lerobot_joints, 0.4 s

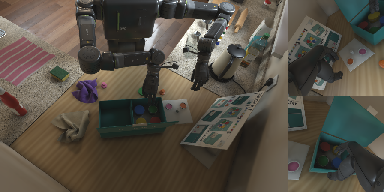R joints 87 5 -91 99 51 -101 115, 450 61 143, 4 8 -100, 92 -40 1, 68, tips 15 5 124, 24 89 126, 7 88 126, -10 40 66, -21 39 60. L joints 100 80 -102 126 67 -58 41, 412 304 163, 0 0 -100, -98 22 0, 39, tips 15 -20 124, 24 -74 125, 6 -74 125, -10 -40 66, -21 -39 60. Torso joints 391. Base. Camera 926 -199 988, -49 22 -85, 22 97 12
{"right_j1.pos": 86.6, "right_j2.pos": 5.1, "right_j3.pos": -91.2, "right_j4.pos": 98.6, "right_j5.pos": 50.6, "right_j6.pos": -101.3, "right_j7.pos": 115.2, "right_grip.pos": 71, "right_thumb_x.pos": 15.0, "right_thumb_y.pos": 5.3, "right_thumb_z.pos": 124.4, "right_index_x.pos": 23.9, "right_index_y.pos": 88.5, "right_index_z.pos": 125.7, "right_middle_x.pos": 6.7, "right_middle_y.pos": 88.2, "right_middle_z.pos": 125.6, "right_ring_x.pos": -9.7, "right_ring_y.pos": 40.2, "right_ring_z.pos": 66.3, "right_little_x.pos": -21.3, "right_little_y.pos": 38.8, "right_little_z.pos": 59.8, "left_j1.pos": 100.4, "left_j2.pos": 79.8, "left_j3.pos": -101.9, "left_j4.pos": 125.9, "left_j5.pos": 67.0, "left_j6.pos": -57.5, "left_j7.pos": 40.8, "left_grip.pos": 41, "left_thumb_x.pos": 15.1, "left_thumb_y.pos": -19.7, "left_thumb_z.pos": 124.0, "left_index_x.pos": 23.9, "left_index_y.pos": -74.1, "left_index_z.pos": 125.1, "left_middle_x.pos": 6.1, "left_middle_y.pos": -74.3, "left_middle_z.pos": 125.1, "left_ring_x.pos": -10.0, "left_ring_y.pos": -40.4, "left_ring_z.pos": 66.1, "left_little_x.pos": -21.5, "left_little_y.pos": -39.1, "left_little_z.pos": 59.8, "t1.pos": 390.9, "forward.pos": 0.0, "left.pos": 0.0, "turn_left.pos": 0.0}

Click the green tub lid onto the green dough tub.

{"right_j1.pos": 87.6, "right_j2.pos": 10.5, "right_j3.pos": -92.7, "right_j4.pos": 113.7, "right_j5.pos": 49.9, "right_j6.pos": -96.5, "right_j7.pos": 110.2, "right_grip.pos": 75, "right_thumb_x.pos": 15.0, "right_thumb_y.pos": 3.3, "right_thumb_z.pos": 124.4, "right_index_x.pos": 23.9, "right_index_y.pos": 89.7, "right_index_z.pos": 125.7, "right_middle_x.pos": 6.7, "right_middle_y.pos": 90.2, "right_middle_z.pos": 125.6, "right_ring_x.pos": -9.7, "right_ring_y.pos": 40.2, "right_ring_z.pos": 66.4, "right_little_x.pos": -21.1, "right_little_y.pos": 38.8, "right_little_z.pos": 59.8, "left_j1.pos": 100.5, "left_j2.pos": 79.8, "left_j3.pos": -101.9, "left_j4.pos": 125.9, "left_j5.pos": 67.1, "left_j6.pos": -57.6, "left_j7.pos": 40.7, "left_grip.pos": 41, "left_thumb_x.pos": 15.3, "left_thumb_y.pos": -19.4, "left_thumb_z.pos": 123.9, "left_index_x.pos": 24.4, "left_index_y.pos": -74.5, "left_index_z.pos": 125.1, "left_middle_x.pos": 6.1, "left_middle_y.pos": -74.4, "left_middle_z.pos": 125.0, "left_ring_x.pos": -10.0, "left_ring_y.pos": -40.7, "left_ring_z.pos": 66.0, "left_little_x.pos": -21.2, "left_little_y.pos": -39.1, "left_little_z.pos": 59.8, "t1.pos": 390.2, "forward.pos": 0.0, "left.pos": 0.0, "turn_left.pos": 0.0}
